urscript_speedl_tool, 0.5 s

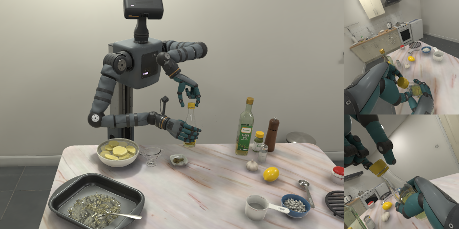R 152 719 1295, 97 25 -2, 7 -34 -94, 14, tips 16 30 122, 21 62 124, 4 56 122, -12 65 120, -28 76 109. L 110 608 1330, 9 94 -33, -100 9 -2, 27, tips 15 -18 124, 15 -77 126, 6 -43 73, -10 -40 65, -21 -40 57. Camera 889, 3 45 89, 100 -6 0

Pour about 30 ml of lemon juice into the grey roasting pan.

speedl(in_tool([0.000, -0.001, 0.001, 0.00, 0.00, 0.00]), a=5) # right
rq_move(255) # right
set_thumb([0.000, 0.000, 0.000]) # right
set_index([0.000, 0.000, 0.000]) # right
set_middle([0.000, 0.000, 0.000]) # right
set_ring([0.000, 0.000, 0.000]) # right
set_little([0.000, 0.000, 0.000]) # right
speedl(in_tool([-0.001, -0.001, 0.001, 0.00, 0.00, 1.73]), a=5) # left
rq_move(184) # left
set_thumb([0.000, 0.000, 0.000]) # left
set_index([0.000, 0.003, 0.000]) # left
set_middle([0.000, 0.000, 0.000]) # left
set_ring([0.000, 0.000, 0.000]) # left
set_little([-0.001, 0.000, 0.003]) # left
